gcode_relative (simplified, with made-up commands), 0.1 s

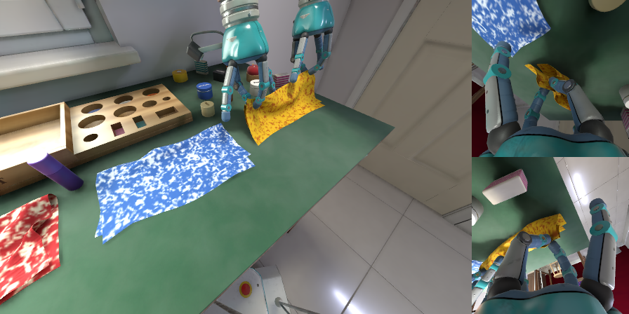R 553 -255 850, -27 -14 -95, -72 -62 30, 0, tips 0 -8 120, 76 0 122, 0 4 118, -83 0 119. L 451 -87 835, -26 -16 -95, 73 61 -30, 0, tips 0 4 124, 76 0 122, 0 -8 124, -75 0 122. Base. Head -8 48. Camera 156 -11 1001, 66 -9 -74, -14 -99 0

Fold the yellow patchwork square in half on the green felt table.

T1 G91 G1 X2.2 Y0.8 Z-6.4 A0.8 B-1.6 C0.0 S0.0
T2 G91 G1 X2.7 Y1.8 Z-4.8 A0.9 B-1.7 C0.0 S0.0
